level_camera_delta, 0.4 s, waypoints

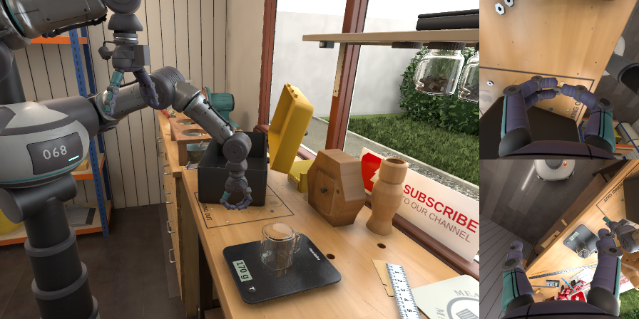R -183 104 511, 0 100 0, 46 0 89, 83, tips 0 -50 96, 8 49 97, -8 49 97. L 2 402 661, 0 100 0, -94 0 -34, 4, tips 0 8 84, 8 -7 84, -8 -8 85. Camera 462, 1 37 93, 100 -3 0

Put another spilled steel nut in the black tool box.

R500500500 L498435576500500500496t500498499i500502499m500502499
